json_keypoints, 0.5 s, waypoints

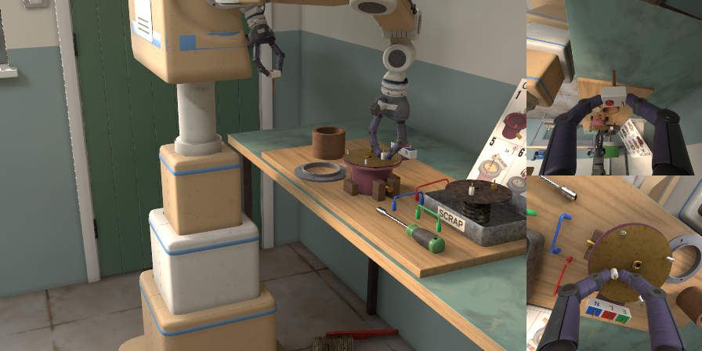R 368 -341 119, -5 10 -99, -42 90 11, 9, tips 0 -13 145, 0 13 147. L 331 269 219, 13 -46 -88, 97 26 0, 31, tips 0 24 146, 0 -23 146. Base. Camera -440 -1599 591, 34 88 -34, 93 -37 -1
{"right": {"points": [373.8, -352.4, 238.6, 373.9, -353.6, 117.7, 361.6, -327.6, 120.9], "thumb": [0.0, -12.6, 145.0], "index": [0.0, 12.9, 146.6]}, "left": {"points": [316.3, 324.9, 323.7, 355.9, 275.7, 218.6, 307.0, 262.5, 218.5], "thumb": [0.0, 24.0, 145.6], "index": [0.0, -23.2, 146.4]}, "base": [0.0, 0.0, 0.000]}

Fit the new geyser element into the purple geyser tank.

{"right": {"points": [374.2, -352.2, 242.6, 377.3, -360.1, 120.9, 358.5, -320.3, 125.9], "thumb": [0.0, -22.4, 146.8], "index": [0.0, 18.9, 146.6]}, "left": {"points": [316.3, 325.1, 323.8, 348.6, 274.0, 218.7, 314.1, 264.7, 218.6], "thumb": [0.0, 12.2, 141.8], "index": [0.0, -7.1, 140.8]}, "base": [0.0, 0.1, 0.000]}
